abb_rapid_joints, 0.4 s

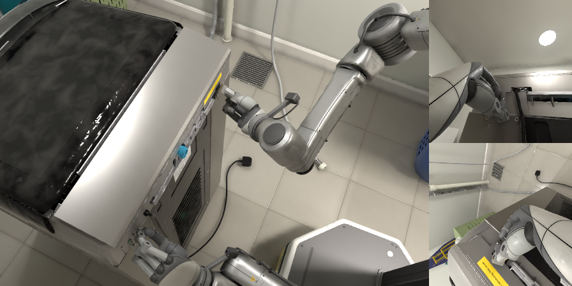R joints 34 31 -79 95 -15 -99 -91, 619 -216 -11, 94 -34 9, -6 -41 -91, 5, tips 17 35 122, 18 67 124, 7 47 80, -11 44 71. L joints 7 -2 -12 62 10 60 19, 641 171 -11, 93 -35 7, -9 -42 -91, 5, tips 17 -35 122, 18 -66 124, 7 -47 80, -11 -44 71. Torso joints 821. Base. Camera 454 276 718, 16 -42 -89, -93 -38 2
T_ROB_R: MoveAbsJ [34.4,30.9,-79.3,94.9,-15.4,-99.4,-91.4], vmax, fine, tool0;
T_ROB_R: g_MoveTo 5.2;
T_ROB_R: Set_thumb [17.1,35.2,122.2];
T_ROB_R: Set_index [18.3,66.6,123.7];
T_ROB_R: Set_middle [6.8,46.5,79.6];
T_ROB_R: Set_ring [-11.0,43.7,71.2];
T_ROB_L: MoveAbsJ [6.8,-1.8,-11.6,61.6,10.4,59.6,19.1], vmax, fine, tool0;
T_ROB_L: g_MoveTo 5.1;
T_ROB_L: Set_thumb [17.1,-35.3,122.4];
T_ROB_L: Set_index [18.3,-66.4,123.6];
T_ROB_L: Set_middle [7.1,-46.9,80.1];
T_ROB_L: Set_ring [-10.8,-43.6,71.1];
Set_torso [820.8];
Set_base [0.0,0.0,0.0];

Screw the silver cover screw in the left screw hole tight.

T_ROB_R: MoveAbsJ [34.8,30.5,-79.0,93.9,-14.9,-99.4,-91.7], vmax, fine, tool0;
T_ROB_R: g_MoveTo 4.9;
T_ROB_R: Set_thumb [16.7,35.2,122.1];
T_ROB_R: Set_index [18.3,66.2,123.5];
T_ROB_R: Set_middle [6.6,46.8,80.0];
T_ROB_R: Set_ring [-11.0,43.7,70.6];
T_ROB_L: MoveAbsJ [5.8,-1.3,-11.7,64.4,9.9,55.4,20.2], vmax, fine, tool0;
T_ROB_L: g_MoveTo 5.6;
T_ROB_L: Set_thumb [17.2,-35.2,122.5];
T_ROB_L: Set_index [18.0,-65.9,123.5];
T_ROB_L: Set_middle [7.0,-46.6,79.5];
T_ROB_L: Set_ring [-10.8,-43.6,70.5];
